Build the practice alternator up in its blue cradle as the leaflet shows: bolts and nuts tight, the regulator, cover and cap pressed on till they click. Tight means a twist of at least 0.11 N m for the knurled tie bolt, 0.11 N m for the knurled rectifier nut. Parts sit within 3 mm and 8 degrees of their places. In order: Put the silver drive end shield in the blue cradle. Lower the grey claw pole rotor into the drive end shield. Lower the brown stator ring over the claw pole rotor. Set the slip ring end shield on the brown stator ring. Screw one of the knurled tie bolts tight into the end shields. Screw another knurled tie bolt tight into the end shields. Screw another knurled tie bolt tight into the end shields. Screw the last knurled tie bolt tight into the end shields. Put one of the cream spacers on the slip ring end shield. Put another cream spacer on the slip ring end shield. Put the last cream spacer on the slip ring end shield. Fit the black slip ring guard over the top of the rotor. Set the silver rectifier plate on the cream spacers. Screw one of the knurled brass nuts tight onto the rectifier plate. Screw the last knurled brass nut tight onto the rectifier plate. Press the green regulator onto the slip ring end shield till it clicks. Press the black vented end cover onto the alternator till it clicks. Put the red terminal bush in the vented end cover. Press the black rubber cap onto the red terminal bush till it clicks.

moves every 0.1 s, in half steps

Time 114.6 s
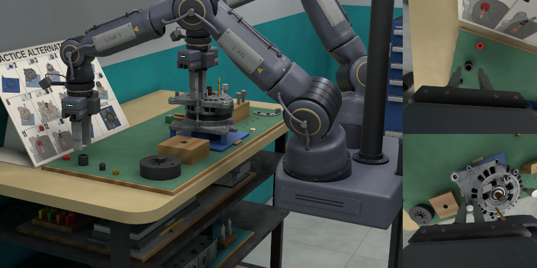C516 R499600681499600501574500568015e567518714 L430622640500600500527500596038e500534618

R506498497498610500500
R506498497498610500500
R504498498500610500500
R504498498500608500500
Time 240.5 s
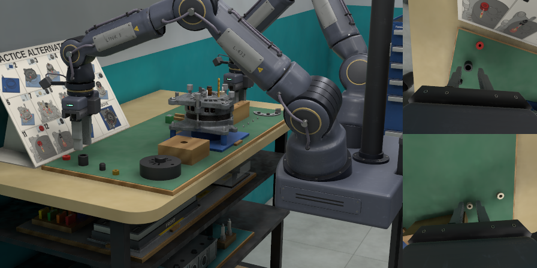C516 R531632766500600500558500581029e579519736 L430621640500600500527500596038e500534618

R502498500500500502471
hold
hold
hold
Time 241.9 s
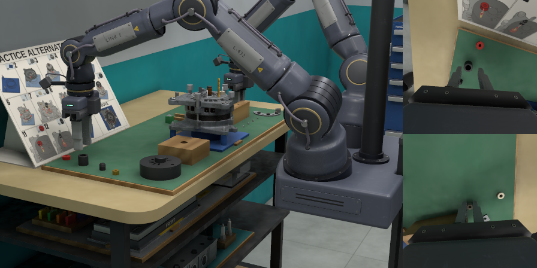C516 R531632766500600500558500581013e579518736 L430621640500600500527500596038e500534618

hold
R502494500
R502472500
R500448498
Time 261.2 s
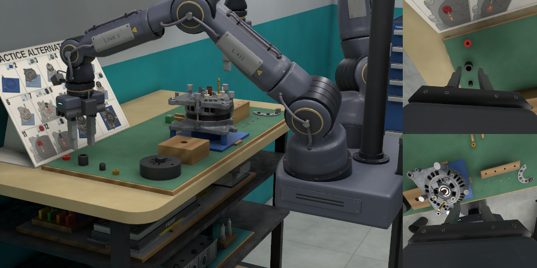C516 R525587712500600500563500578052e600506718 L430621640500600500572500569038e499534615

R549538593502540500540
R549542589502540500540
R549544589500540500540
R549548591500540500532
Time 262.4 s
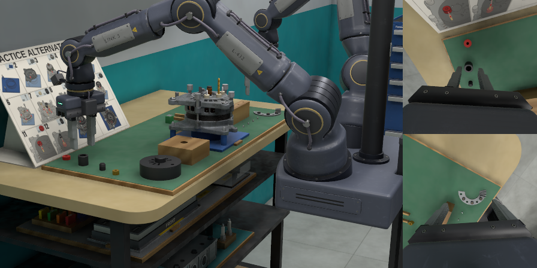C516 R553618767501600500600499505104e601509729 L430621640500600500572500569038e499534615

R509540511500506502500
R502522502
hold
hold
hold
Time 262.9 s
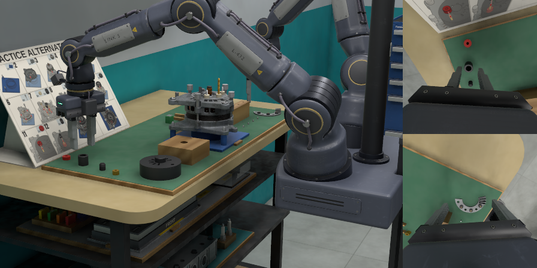C516 R554624768500600500600500502104e597511731 L430621640500600500572500569038e499534615

L503514494
R502500498 L503528492
L501532492
L502528496
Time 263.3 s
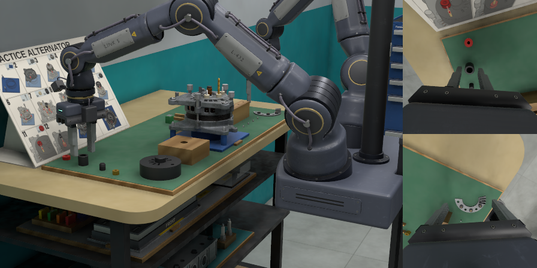C516 R554624768500600500600500502104e597511731 L430626639500600500572500569038e498536615

L504522500
L502514500
L502506500
hold
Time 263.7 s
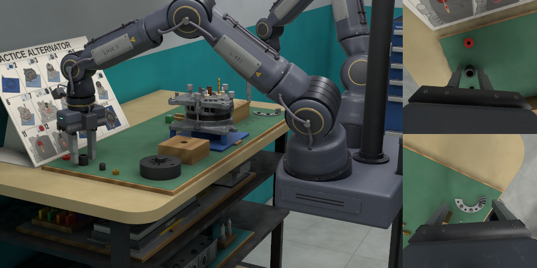C516 R554624768500600500600500502104e597511731 L430630639500600500572500569038e497537615

L502498500
L500498500500500500462
hold
hold
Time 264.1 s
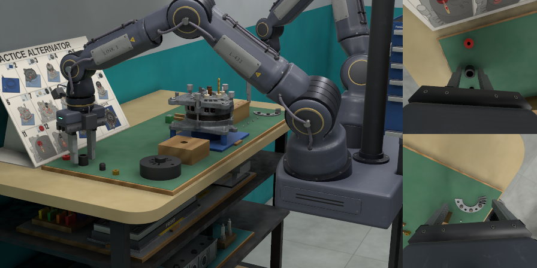C516 R554624768500600500600500502104e597511731 L430630639500600500572500569038e497537615

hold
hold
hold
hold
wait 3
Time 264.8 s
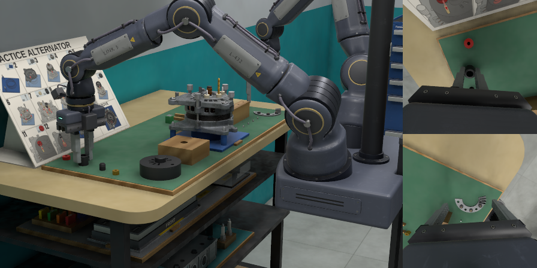C516 R554624768500600500600500502104e597511731 L430630639500600500572500569023e497537615

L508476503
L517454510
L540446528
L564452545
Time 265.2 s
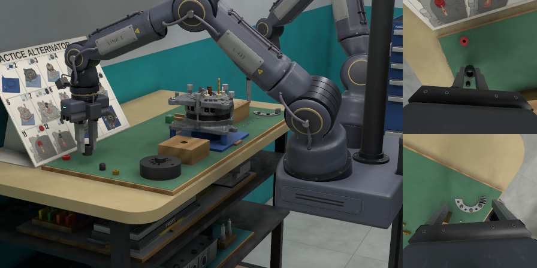C516 R554624768500600500600500502104e597511731 L434623642500600500572500569023e501532615

L577452555
L579454555
L579456555
L579456555
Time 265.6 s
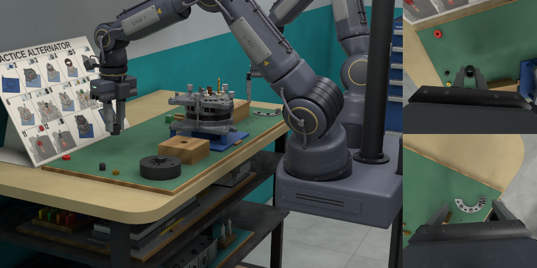C516 R554624768500600500600500502104e597511731 L450613654499600500572500569023e512522617

L579454557
L579454557
L579456555
L579456555
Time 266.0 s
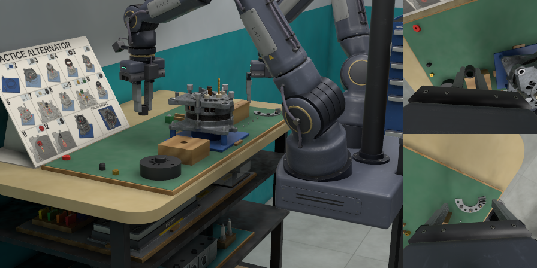C516 R554624768500600500600500502104e597511731 L467604666500600500572500569023e521516617

L577456555
L579458555
L579460555
L579462555
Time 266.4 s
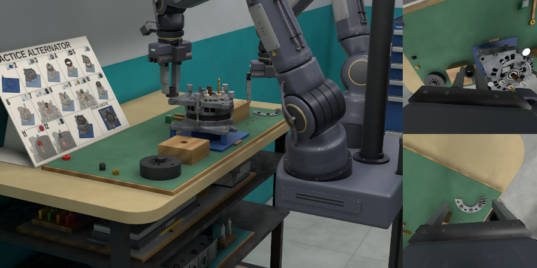C516 R554624768500600500600500502104e597511731 L484595679500600500572500569023e528512619

L581468557
L582474559
L577482555
L570488550
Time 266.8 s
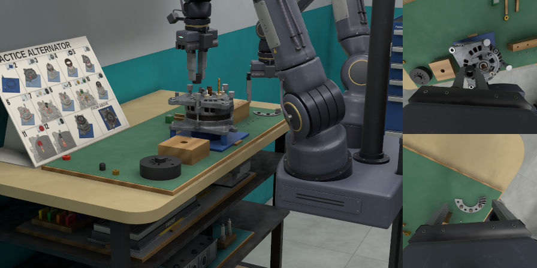C516 R554624768500600500600500502104e597511731 L501589691500600500572500569023e533510623

L548504533
L528518517
L511516505
hold
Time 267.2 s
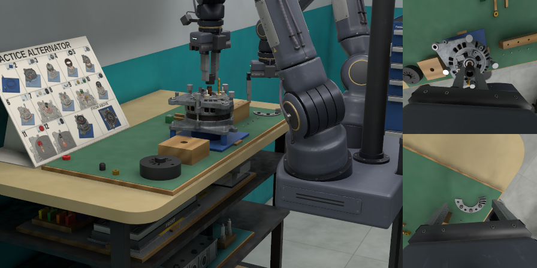C516 R554624768500600500600500502104e597511731 L508591697500600500572500569023e534511626

hold
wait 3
L500498496
hold
hold
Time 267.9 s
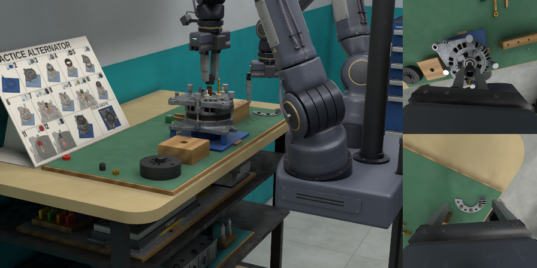C516 R554624768500600500600500502104e597511731 L507591696500600500572500569023e534510626

hold
L502500498
L500504498
L500508498
L500508498
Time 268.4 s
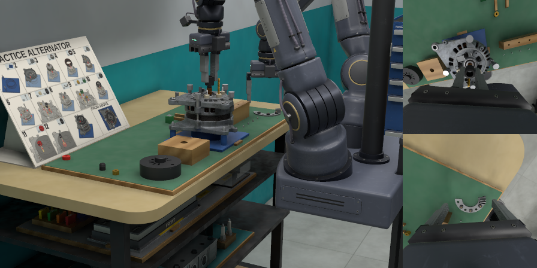C516 R554624768500600500600500502104e597511731 L507592696500600500572500569023e534511626

L500504500
L500502500
L502502498
L502504498
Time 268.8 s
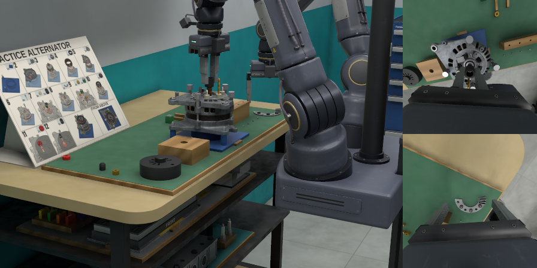C516 R554624768500600500600500502104e597511731 L507593697500600500572500569023e534511627

L502504498
L502506498
L502508498
L500510498
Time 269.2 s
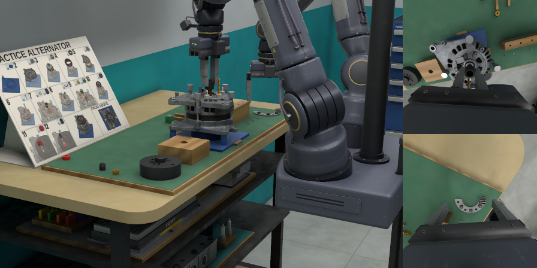C516 R554624768500600500600500502104e597511731 L507595697500600500572500569023e534511627

L500510498
L502510498
L502510498
L502512498
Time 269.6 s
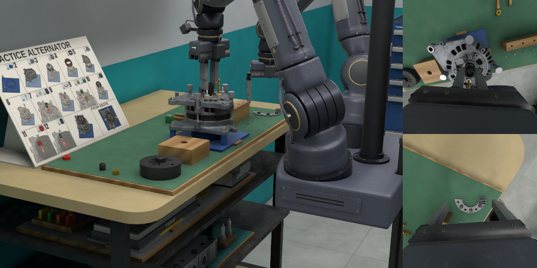C516 R554624768500600500600500502104e597511731 L507597697500600500572500569023e533511628

L502512498
L502510498
L500508498
L502498498
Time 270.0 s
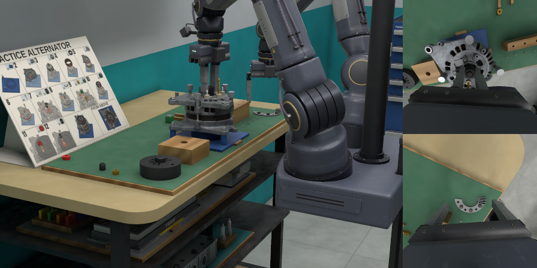C516 R554624768500600500600500502104e597511731 L507599697500600500572500569023e533512628

hold
hold
hold
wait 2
R502500498 L500500498500500500514
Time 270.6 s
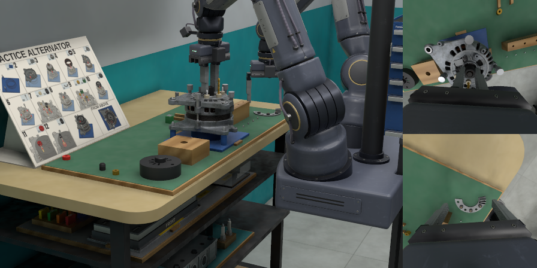C516 R554624768500600500600500502104e597511731 L507599697500600500572500569023e533512628

R502514498 L500500498500500500507
R504528496 L500494496
R504532496 L500472496
R504526498 L495452489500498500500
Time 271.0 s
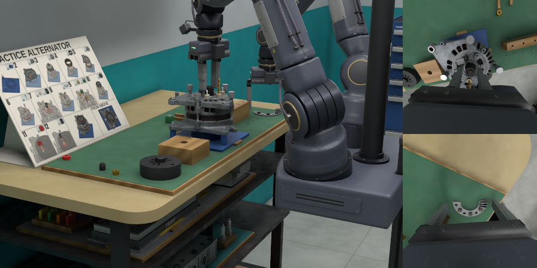C516 R555630768500600500600500502104e594512733 L507596696500600500572500569031e533511628

R502520498 L475460461500490502500
R500514498500500500460 L451480429500482500500
R500508498500500500460 L437496413500480500500
R500500498500500500460 L435508411500480500500
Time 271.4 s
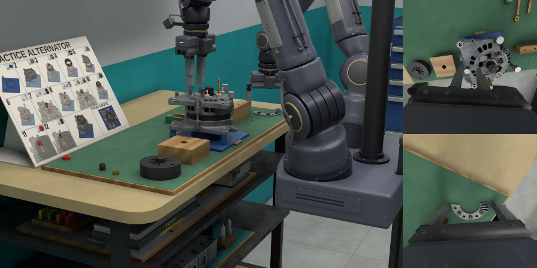C516 R555632768500600500600500502097e591513734 L496592682500600500563500578030e534510618

L435518409500478500500
R502500498500498500460 L437526413500478500500
R502500498500500500490 L437536413500478500500
R502500498500500500490 L440544415500480500500
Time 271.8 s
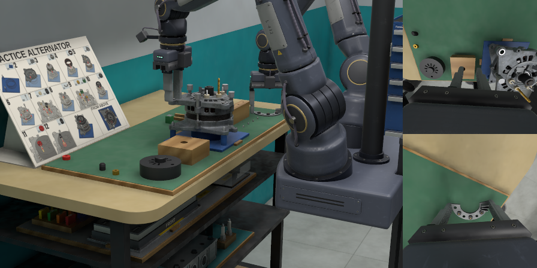C516 R555632768500600500600500502086e591513734 L482599663500600500550499587030e532510611

R502498498500500500490 L440546417498480502500
L440546417498480502500
L442546416500480500500
L442546416500480500500
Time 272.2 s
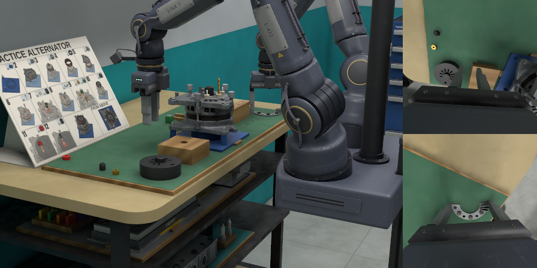C516 R555632768500600500600500502086e591513734 L469609645500600500536500593030e528512608

L440546417500480502500
L442544420500480502500
L445542424500482500500
R502500500 L449538429500482500500
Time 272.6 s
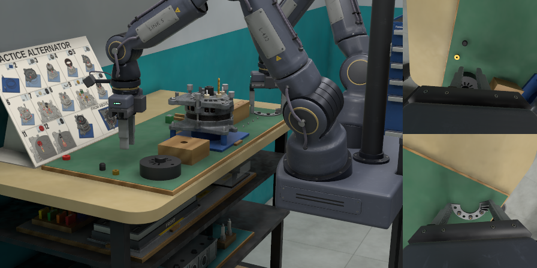C516 R555632768500600500600500502086e591513734 L457619628500600500522500598030e520516607

L461530444500486502500
L476518465500492502500
L487510479
hold
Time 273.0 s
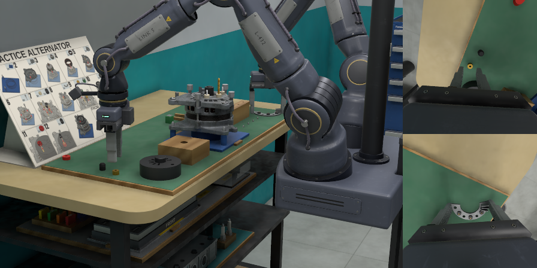C516 R555632768500600500600500502086e591513734 L452623621500600500517500599030e515520606

L502498500
hold
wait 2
L502498502
hold
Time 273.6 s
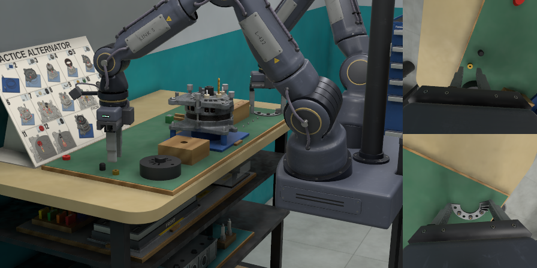C516 R555632768500600500600500502086e591513734 L452623621500600500517500599030e515520606

L502498502
hold
hold
hold
R502476500
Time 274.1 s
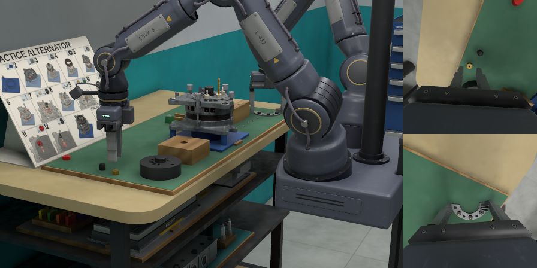C516 R555632768500600500600500502086e591513734 L452623622500600500517500599030e515520606

R500450498
R497428492502496500500
R490422483500492500500
R475428461500480500500
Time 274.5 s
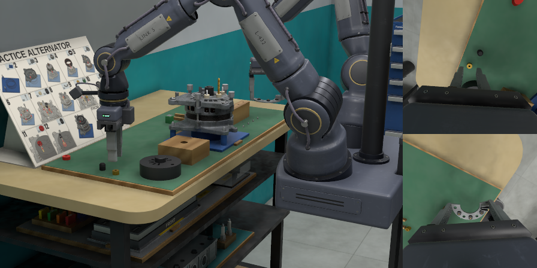C516 R553619766500600500600500505086e601509729 L452623622500600500517500599030e515520606

R460438438500468500500
R453448427500464500500
R451454423500462500500
R448454422500460500500
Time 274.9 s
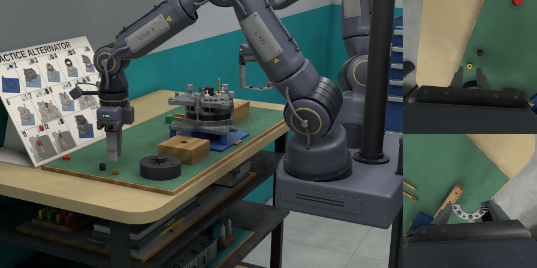C516 R544607752500600501595500531086e606508726 L452623622500600500517500599030e515520606

R448454420498460500500
R450454419498460500500
R450454419498458500500
R448456420500458500500
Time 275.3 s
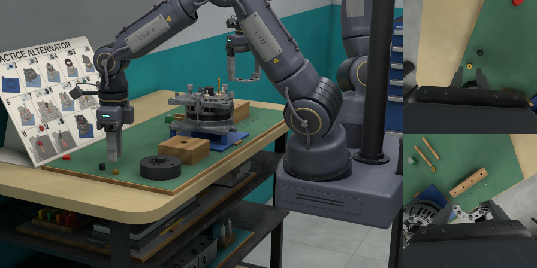C516 R533597735500600500581500558086e604507723 L452623622500600500517500599030e515520606

R448456418500458500500
R448460420500460500500
R448464420498460500500
R446466416498458500500
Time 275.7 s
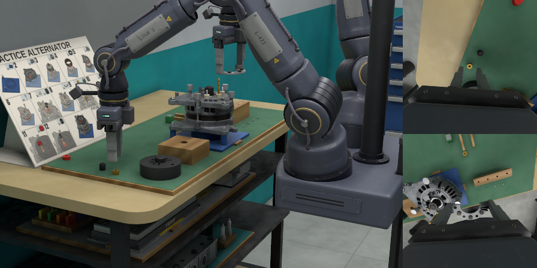C516 R521589717500600500559500580086e596507719 L452623622500600500517500599030e515520606

R448470418500458502500
R451480423500460502500
R455490429498464500500
R470506451498476500500
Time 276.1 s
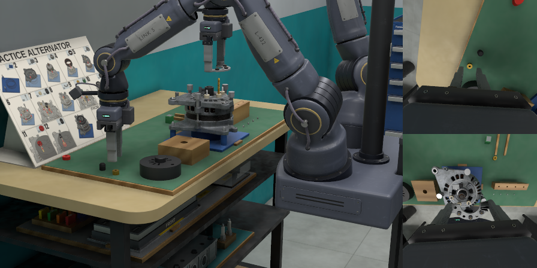C516 R510584700500600500533500594086e585509714 L452623622500600500517500599030e515520606

R485518474500486502500
R497516492
hold
R502498502
